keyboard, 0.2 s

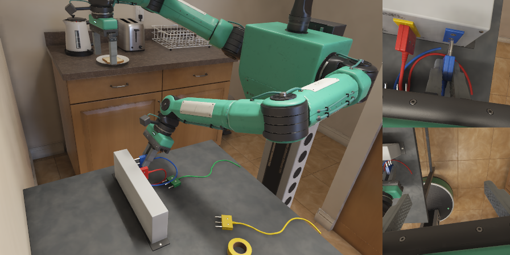R -262 283 931, 0 100 0, -62 0 78, 110. L -109 581 761, -43 87 -26, -51 0 86, 11. Camera 638, 4 50 87, 100 -8 0

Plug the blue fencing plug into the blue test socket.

L> a4 s2 x11
